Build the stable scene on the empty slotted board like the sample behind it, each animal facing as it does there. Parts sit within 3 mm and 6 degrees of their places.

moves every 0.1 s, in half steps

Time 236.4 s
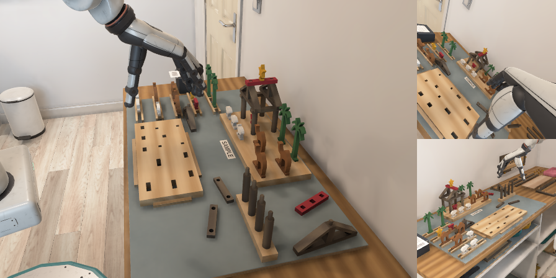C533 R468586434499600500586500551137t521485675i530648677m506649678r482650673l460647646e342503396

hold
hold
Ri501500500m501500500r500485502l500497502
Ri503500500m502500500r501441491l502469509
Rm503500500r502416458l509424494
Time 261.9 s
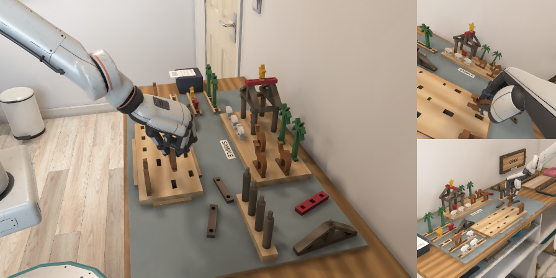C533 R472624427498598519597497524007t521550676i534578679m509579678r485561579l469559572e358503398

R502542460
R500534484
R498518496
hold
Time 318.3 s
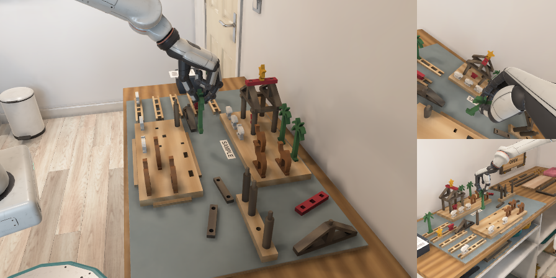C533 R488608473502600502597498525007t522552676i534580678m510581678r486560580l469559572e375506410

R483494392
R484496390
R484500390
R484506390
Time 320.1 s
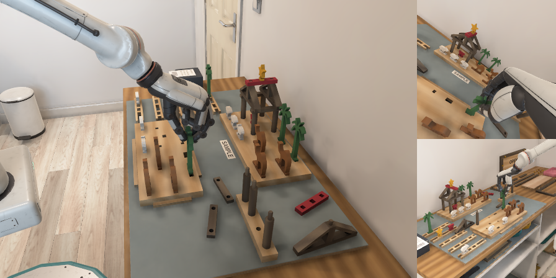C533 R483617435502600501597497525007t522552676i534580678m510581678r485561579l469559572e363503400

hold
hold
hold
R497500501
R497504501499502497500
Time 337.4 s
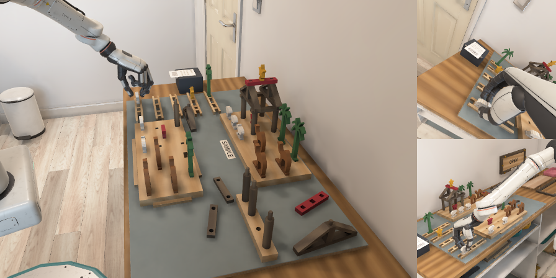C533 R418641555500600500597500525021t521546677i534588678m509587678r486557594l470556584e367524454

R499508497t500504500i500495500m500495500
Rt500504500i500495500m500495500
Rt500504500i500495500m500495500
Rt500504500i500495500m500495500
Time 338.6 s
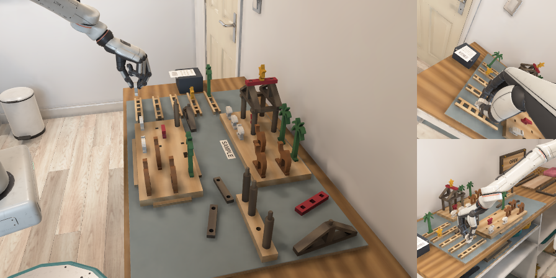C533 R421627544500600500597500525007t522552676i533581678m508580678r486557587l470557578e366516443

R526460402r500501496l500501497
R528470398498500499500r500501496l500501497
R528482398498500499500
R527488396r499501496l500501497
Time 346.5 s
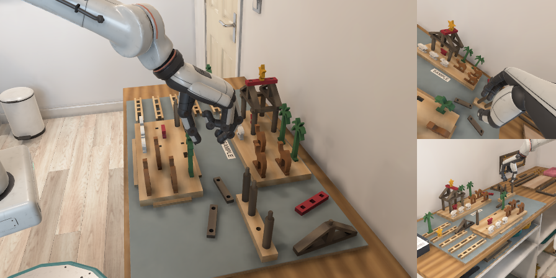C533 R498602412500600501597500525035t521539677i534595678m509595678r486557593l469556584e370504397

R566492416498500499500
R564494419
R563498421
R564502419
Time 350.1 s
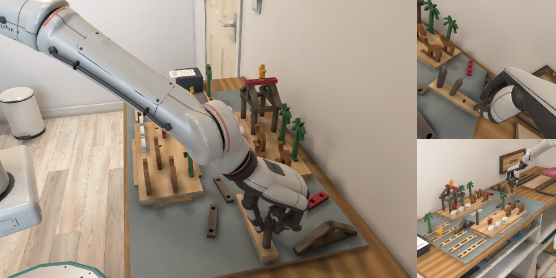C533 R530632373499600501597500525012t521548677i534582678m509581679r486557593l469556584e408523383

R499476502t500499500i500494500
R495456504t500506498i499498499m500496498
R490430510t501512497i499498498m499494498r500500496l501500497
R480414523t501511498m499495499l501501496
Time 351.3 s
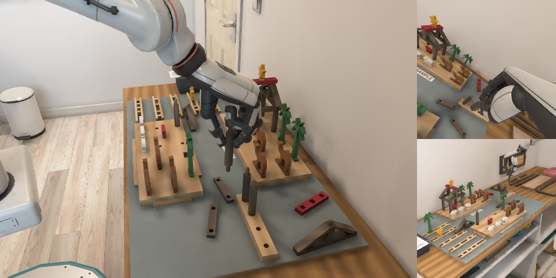C533 R507595403501600500597499524009t522550676i534580678m509580678r486558582l470558575e375505396

R433474586502498501500
R432478588r500502498
R430482591
R431484590502500501500
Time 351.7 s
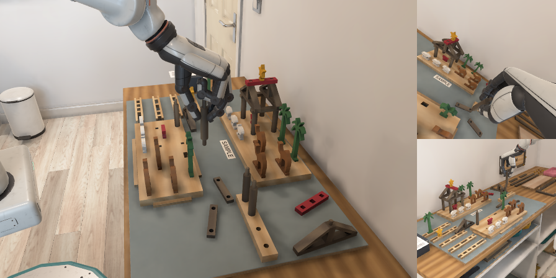C533 R492590422502600500597498525009t522550676i534580678m509580678r486560580l469559573e360503398

R430488591
R432492588
R430496591
R431502590
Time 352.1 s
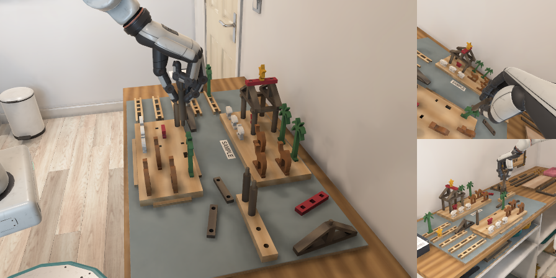C533 R477589441502600500597498524009t522550676i534580678m509580678r486560580l469559573e349503396

R432510588502498501500
R432522588
R437536584m499492496r499501499
R441554577
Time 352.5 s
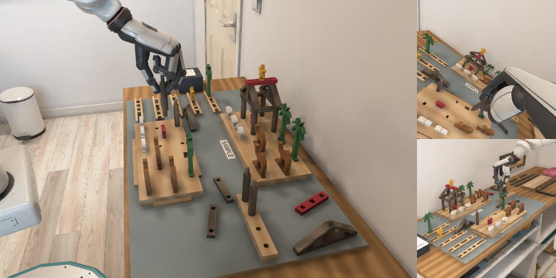C533 R462593460503600500597497524009t522550676i534580678m509580678r486560580l469559572e346503393

R452574560502500501500
R466590543
R482602524
R493596508
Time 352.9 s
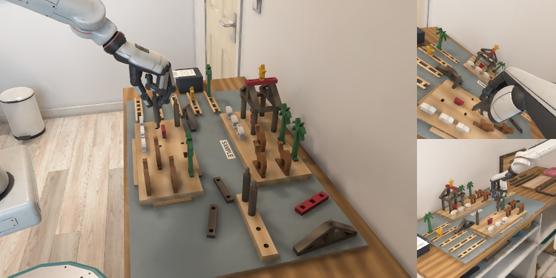C533 R454612470503600500597497524009t522550676i534580678m509579678r485560579l469559572e352503396

R498576499
R499552497
R499528497
R499512497t500511497
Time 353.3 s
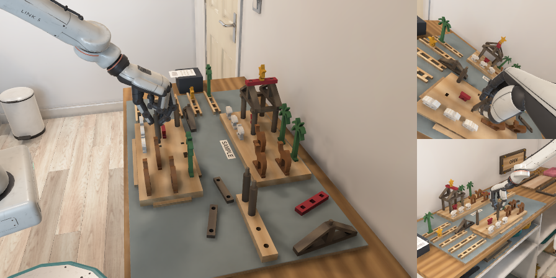C533 R454624470502600500597498524009t522550676i534580678m509579678r485560579l469559572e357503401

R501504498t500510497i499496498m500493497
Rt500509498i499496499m500494498
hold
R499498497
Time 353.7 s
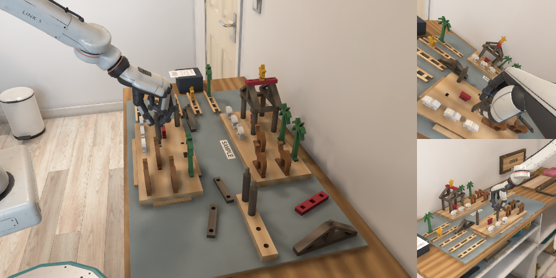C533 R454625470503600500597497524009t522549677i534580678m509579678r485560579l469559572e358503401

Rm500494497
hold
R500500496
R501500494t500510497m499493497
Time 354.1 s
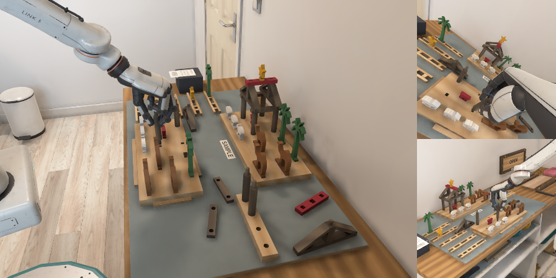C533 R454625470503600500597497524009t522549677i534580678m509579678r485560579l469559572e358503401

Rt500511497
hold
hold
Rt500511496
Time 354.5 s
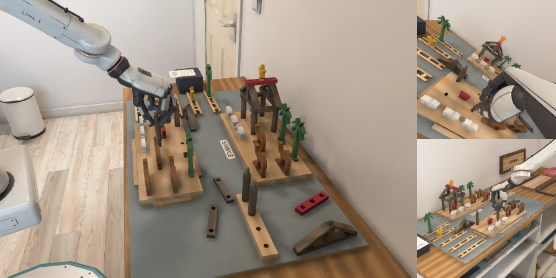C533 R455625469503600500597497524009t522549677i534580678m509579678r485560579l469559572e358503401

R500500500499500502500t500512496m500493496
R503502499i499495498
R503502499499500502500
R501502498499500502500
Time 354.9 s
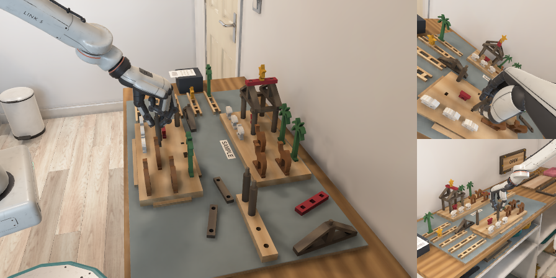C533 R455626470501600500597499524009t522549676i534580678m509579678r485560579l469559572e358503402

R501502498499500502500
R501504498
R498504499
R498504499
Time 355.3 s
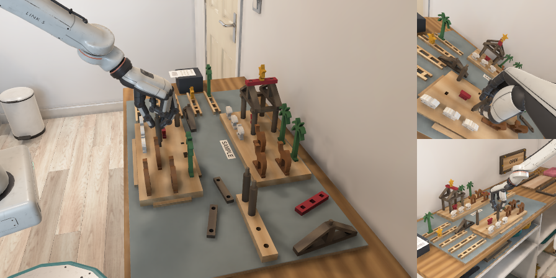C533 R455627470501600499597500524009t522549676i534580678m509579678r485560579l469559572e359503402

R498506499
R501510498
R501510498
R498508499
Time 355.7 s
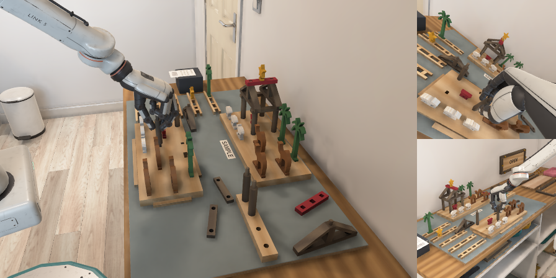C533 R455629470501600499597500524009t522549676i534580678m509579678r485560579l469559572e360503403

R498508499
R498510499
R499510497
R501508498
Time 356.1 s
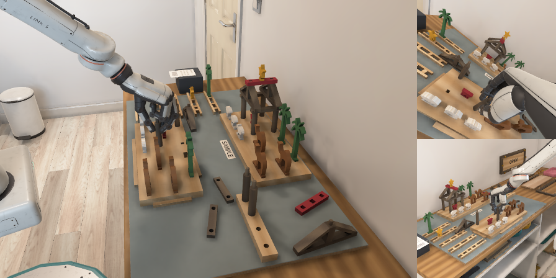C533 R455631470501600499597500524009t522549676i534580678m509579677r485560579l469559572e362503404

hold
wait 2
Rt499508498i499497499m499495498
Rt500502500i500499500m500498500
Rt500499500i500501500m500501500
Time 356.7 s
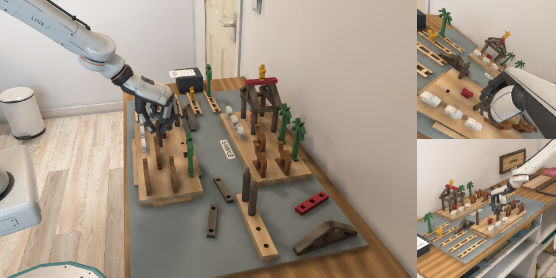C533 R455632470501600499597500524010t521549677i534580678m509579678r485560579l469559572e362503405

Rt500499500i500502500m500502500
Rt500498500i500502500
Rt500498500i500503500m500503500
Rt500494500i500508500m500509500r500499502l500499502
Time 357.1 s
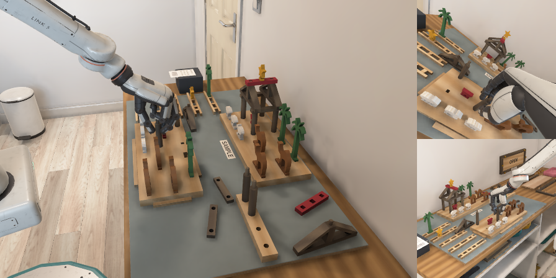C533 R455632470501600499597500524014t521546677i534582678m509581678r485560579l469559572e362503405

Rt500490500i500512500m500513500r500499505l500498505
Rt500493500r500498505l500498504
Rr500498509l501498507
Ri499502500l501500505
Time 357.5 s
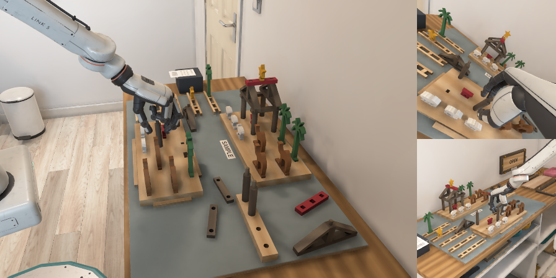C533 R455632470501600499597500524035t521538677i534594678m509594678r486558586l469557578e362503405

Rr500500505l501500504
Rr500500503l501500502
Rr500500503l500500502
R498494499
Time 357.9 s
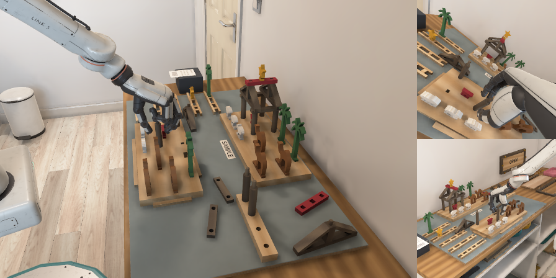C533 R455632470501600499597500524035t521538677i533595678m509594678r486557592l469556583e362503405

R499482497l501499502
R503466495l501499501
R513446485l501499501
R526434471
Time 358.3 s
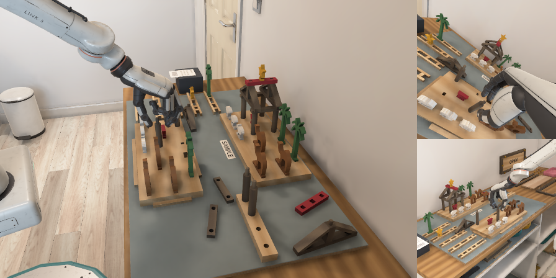C533 R457623468501600499597499524035t521538677i533595678m509594678r486557593l470556584e358503402

R543434453
R555444439
R563452430
R565462426
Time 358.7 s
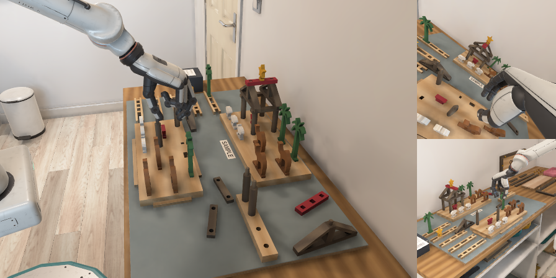C533 R469611455500600500597500525035t521538677i533595678m509594678r486557593l470555584e355503398

R569470422
R568478424
R568482424
R569482422
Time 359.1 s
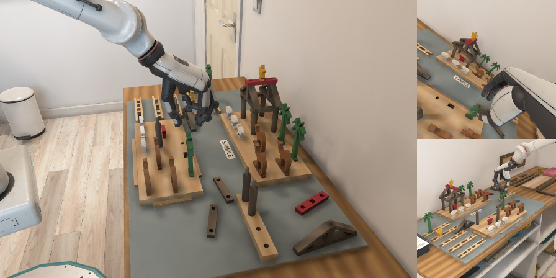C533 R484607438499600500597500525035t521538677i533595678m509594678r486557593l470555584e361503400

R570484420
R569486422
R568490424
R570492420
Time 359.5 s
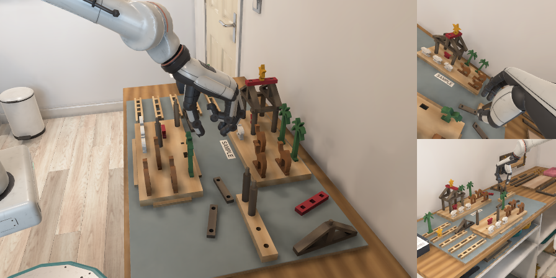C533 R500604422499600500597501525035t521538677i533595678m509594678r486557593l470555584e371504399

R569496422
R569502422500500500500
R568512424
R564522428
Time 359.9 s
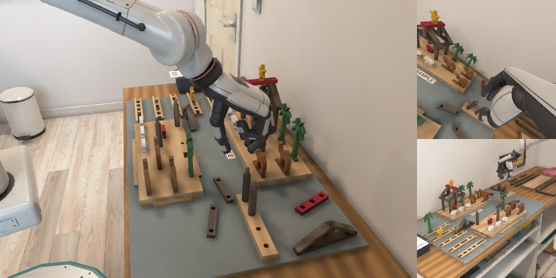C533 R516606405498600501597501526035t521538677i533595678m509594678r486557593l470555584e386509396

R552536440
R538546457
R519542479
R505530491
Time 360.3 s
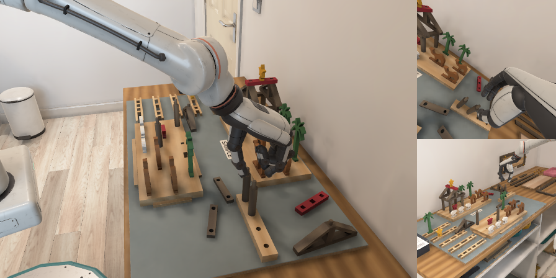C533 R524615397499600501597501525035t521538677i533595678m509594678r486557593l470555584e397514393

R497516501
hold
hold
hold
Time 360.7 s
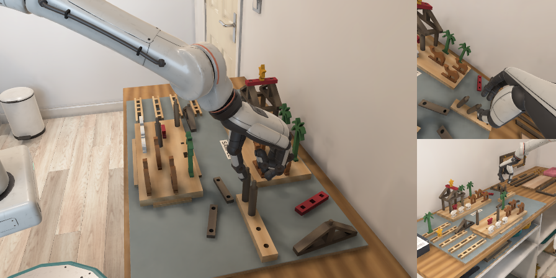C533 R524616397499600500597500525035t521538677i533595678m509594678r486557593l470555584e397514393

hold
hold
R496498502
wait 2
R496500500
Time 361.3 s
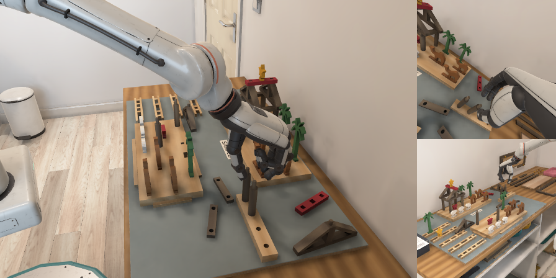C533 R523616397499600500597500525035t521538677i533595678m509594678r486557593l470555584e397514393

R496514500
R496532500
R496550500
R497556501t500504500i500497500m500498500
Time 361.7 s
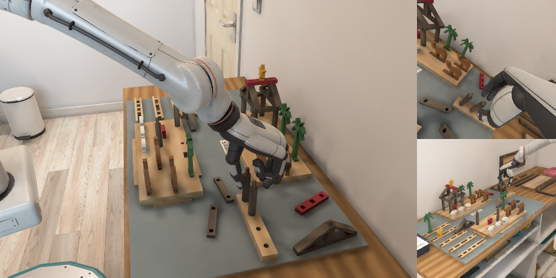C533 R523624397499600500597501525035t521538677i533595678m509594678r486557593l470555584e399515393

R497552501t500506500i500495500m500495500
R497538501t500506500
R498518499t500505500i500495500m500495500
Rt500505500i500495500m500495500
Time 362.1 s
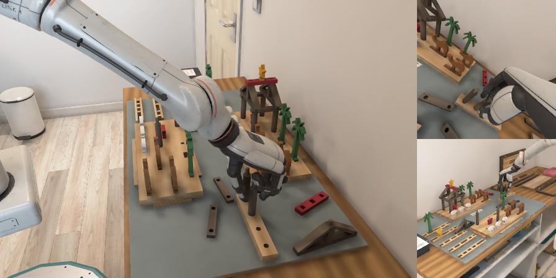C533 R523632397499600500597501525022t522545677i533589678m509589678r486557593l470555584e402517392

Rt500505500i500495500m500495500
Rt500505500i500495500m500495500
Rt500505500i500495500m500495500
R497494501t500505500i500495500m500495500
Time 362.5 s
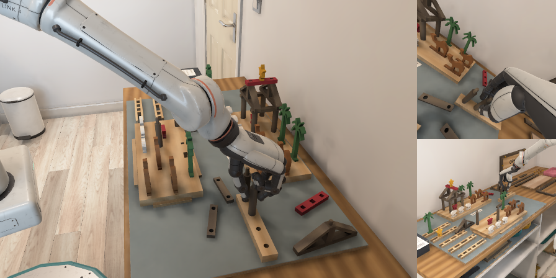C533 R523631397499600500597500525012t522550677i533582678m509583678r486557593l470555584e402517392

R497482501t500500499i500494500m500500499
R497466501t500503499i500499500m500498499
R497446501t500508497i500498498m500496498r500500499l500500499
R497432501t501513497i499497498m500494498r500500496l501500496
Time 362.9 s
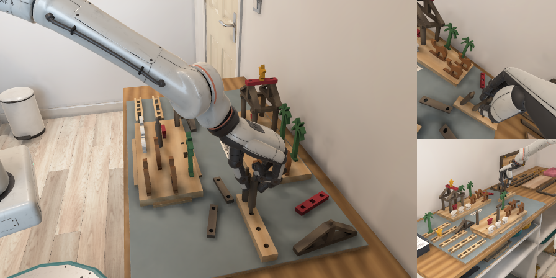C533 R523623398500600500597500525010t522550677i534581678m509583678r486557593l469555584e400516393

R495412504l501501496
R489400512i499496499r500500496l501501496
R481400526i499495499r500500496l501501496
R471408543500500500500t501512496i499494498m499493497r500501496
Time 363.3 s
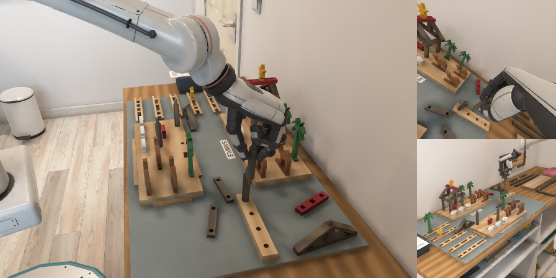C533 R520603401500600500597500525009t522551677i534581678m509583678r486557587l470557578e391511394

R457434563t501513496r500501496l501501497
R448462581500500500500r500501496l500501497
R442494587m500493497r500501496l500501497
R440508590r500501496l500501497
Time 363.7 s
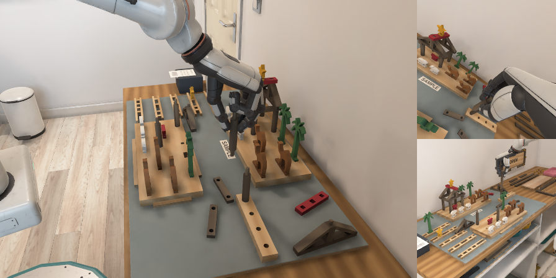C533 R509597419501600500597499525009t522552677i534581678m509583678r486558583l470558575e379506398

R441516588502500501500
R441516588503500499500r499502498l500501498
R441516588
R440516590
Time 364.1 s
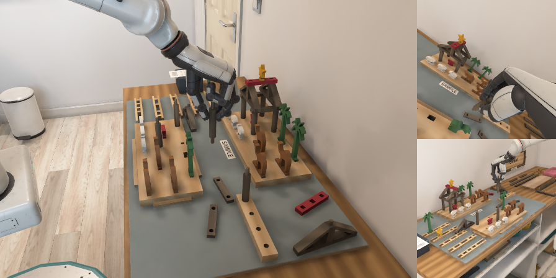C533 R496600438502600500597498524009t522552677i534581678m509583678r486560580l469559572e370504401

R443520589r500502499
R442524591
R444528588
R444532583501500498500
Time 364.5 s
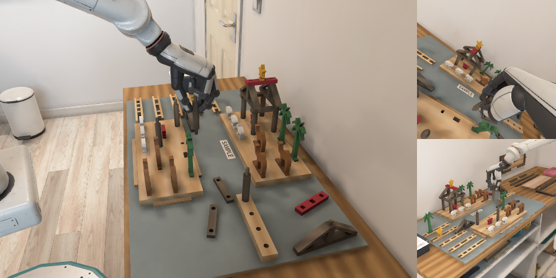C533 R484606457502600500597498524009t522552677i534581678m509583678r486561580l469559572e365504403

R445542581
R450550577
R458560561
R470562545
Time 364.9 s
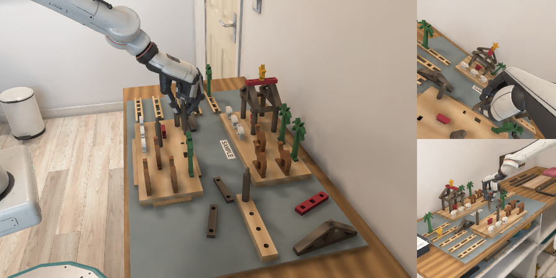C533 R474618472503600499597497524009t522552677i534581678m509583678r486562580l469559572e367504407

R482552524
R492538509
R497520501
Rt500509497i499496498m500495498
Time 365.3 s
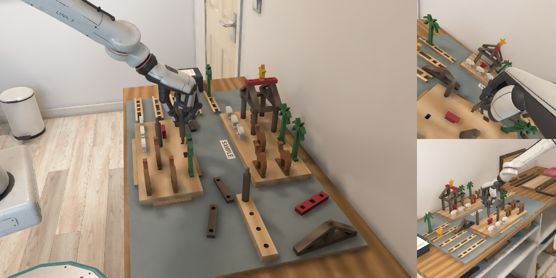C533 R472625475503600500597497524009t522552677i534581678m509583678r486562580l469559572e370505410

hold
R499496497502500501500
hold
R499498497
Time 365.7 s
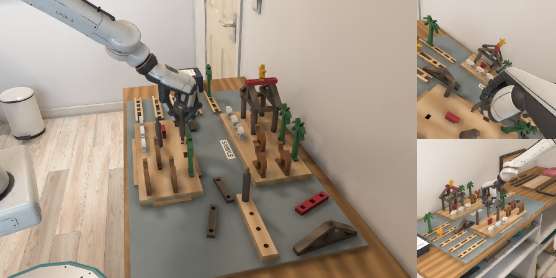C533 R472625475502600501597498524009t522551677i534581677m509583678r486562580l469559572e370505410

hold
hold
R499498497
R500498496
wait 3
R498500499
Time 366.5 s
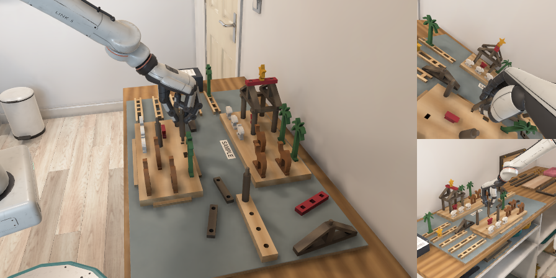C533 R473625474502600501597498524009t522551677i534581677m509583678r486562580l469559572e370505410

R498502499498500499500
R498502499497500498500
R498500499496500500500
R498500499496500500500
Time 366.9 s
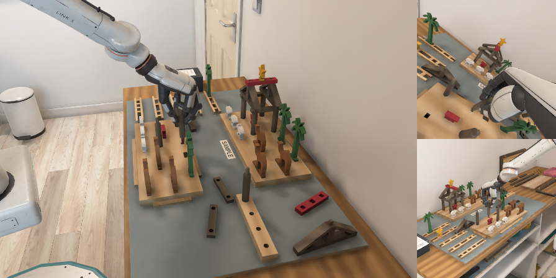C533 R472625474503600499597498524009t522551677i534581677m509583678r486562580l469559572e371505410

R498500499
R497502498498500499500
R498504496
R499506497
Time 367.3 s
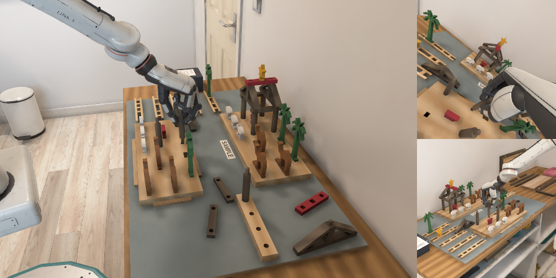C533 R472626474503600497597498524009t522551677i534581677m509583678r486562580l469559572e371505411

R498504499t501509498m500494498
R498504499
R498506499
R499510497
